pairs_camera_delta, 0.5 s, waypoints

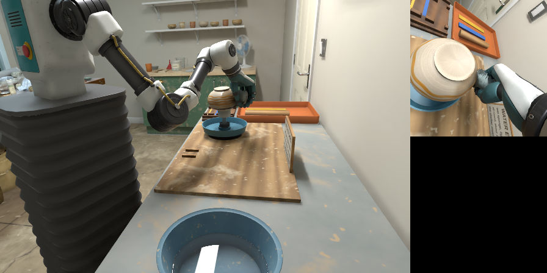R 140 -126 1019, 9 97 23, 68 -23 70, 0, tips 15 47 121, 22 59 125, 4 56 125, -13 51 122, -28 54 109. Base. Camera 412, -5 -93 -36

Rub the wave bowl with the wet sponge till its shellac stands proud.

position x=-30 y=+10 z=-17 rotation rx=+3.6 ry=+22.0 rz=+4.1 thumb thumb_x=+3 thumb_y=+20 thumb_z=-10 index index_x=-2 index_y=-18 index_z=-7 middle middle_x=+1 middle_y=-8 middle_z=-4 | base forward=+0 left=+0 turn_left=+0.0
